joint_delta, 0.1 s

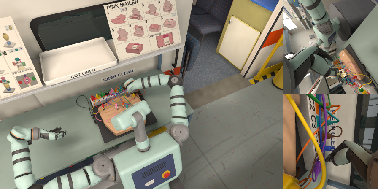R joints 138 58 -105 99 87 -91 76, 690 -180 71, 21 -59 -78, 96 26 7, 0, tips 8 44 101, 16 31 101, 6 38 53. L joints 120 121 -80 96 -48 122 -8, 432 359 199, 50 -70 -51, 82 58 0, 16, tips 13 -19 104, 13 -60 106, 5 -36 62. Torso joints 58. Base. Camera -221 177 1096, 58 -27 -76, -44 -90 -2

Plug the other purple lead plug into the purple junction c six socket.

R499495500493500500497501t506513494i502490494m500500500 L500499500499500500499499t500500500i500500500m500500500 B500500500
